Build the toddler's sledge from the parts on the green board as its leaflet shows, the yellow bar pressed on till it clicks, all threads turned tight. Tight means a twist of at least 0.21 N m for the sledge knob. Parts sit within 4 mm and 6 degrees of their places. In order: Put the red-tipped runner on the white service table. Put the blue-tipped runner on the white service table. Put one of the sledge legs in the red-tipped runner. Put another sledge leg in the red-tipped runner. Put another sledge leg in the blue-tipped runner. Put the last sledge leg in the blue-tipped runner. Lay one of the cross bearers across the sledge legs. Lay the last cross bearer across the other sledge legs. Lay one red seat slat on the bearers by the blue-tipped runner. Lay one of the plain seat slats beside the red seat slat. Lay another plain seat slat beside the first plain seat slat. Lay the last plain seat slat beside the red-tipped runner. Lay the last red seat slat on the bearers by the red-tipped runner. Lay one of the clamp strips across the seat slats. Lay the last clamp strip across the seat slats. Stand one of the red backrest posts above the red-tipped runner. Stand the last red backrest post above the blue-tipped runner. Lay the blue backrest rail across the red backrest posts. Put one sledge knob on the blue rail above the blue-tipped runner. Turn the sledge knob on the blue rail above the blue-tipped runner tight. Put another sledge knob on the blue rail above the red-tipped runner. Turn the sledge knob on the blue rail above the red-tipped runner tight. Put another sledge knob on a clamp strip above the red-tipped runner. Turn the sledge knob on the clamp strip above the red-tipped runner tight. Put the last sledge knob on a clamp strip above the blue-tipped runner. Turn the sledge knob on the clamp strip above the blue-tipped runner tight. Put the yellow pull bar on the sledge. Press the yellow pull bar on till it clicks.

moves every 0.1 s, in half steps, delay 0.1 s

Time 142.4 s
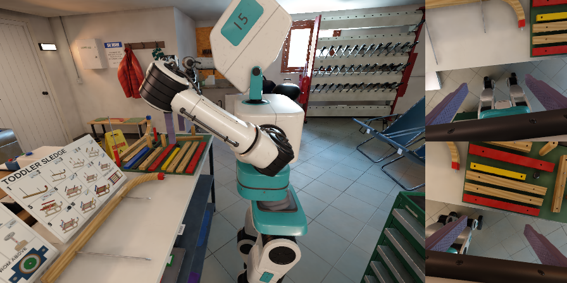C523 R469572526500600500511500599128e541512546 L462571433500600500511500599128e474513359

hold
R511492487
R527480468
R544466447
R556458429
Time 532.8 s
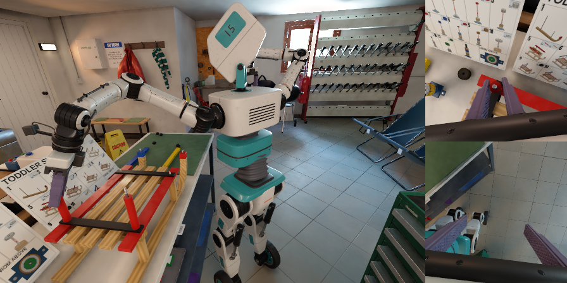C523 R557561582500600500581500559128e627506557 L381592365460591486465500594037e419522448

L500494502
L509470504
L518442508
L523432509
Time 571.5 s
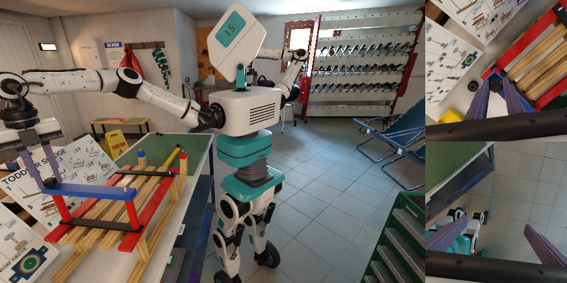C523 R556561582500600500580500560128e626506558 L383577366500600500578500563029e425517427

L500504498500604500500
L500504498500604500500
L500504498498598500500
L500504498500560500500
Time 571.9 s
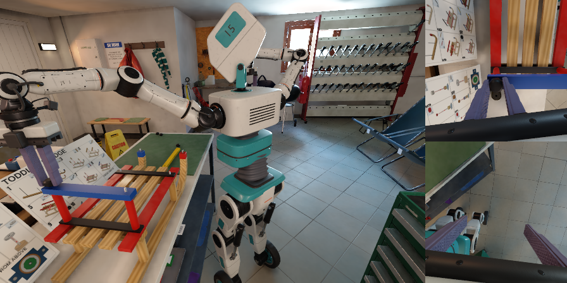C523 R556561582500600500580500560128e626506558 L383577366500600500599500488029e427516427

L500504498500520500500
hold
hold
L500504498500502500510
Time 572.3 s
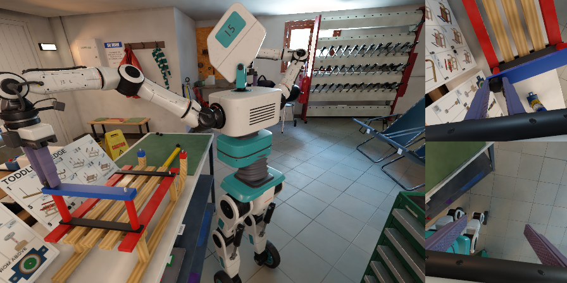C523 R556561582500600500580500560128e626506558 L383577366500600500593500463029e427515426

hold
hold
hold
hold
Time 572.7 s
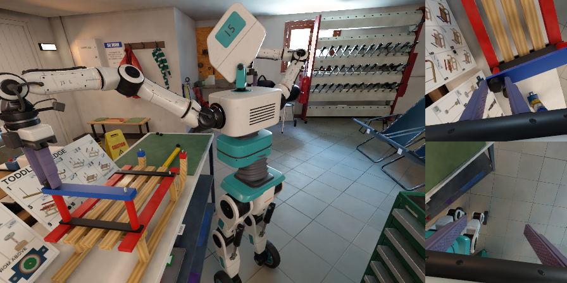C523 R556561582500600500580500560128e626506558 L383577365500600500592500462039e427515426

L500498500
L500498500500474500500
L500500500500428500500
L500500500500400500500e490512509
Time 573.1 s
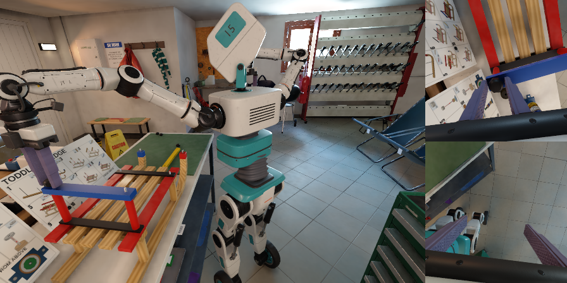C523 R556561582500600500580500560128e626506558 L383577365500600500597500477039e427515426

L500500500500392500500
L500500500500390500500
L500502498500390500500e491514504
L500502500500392500500
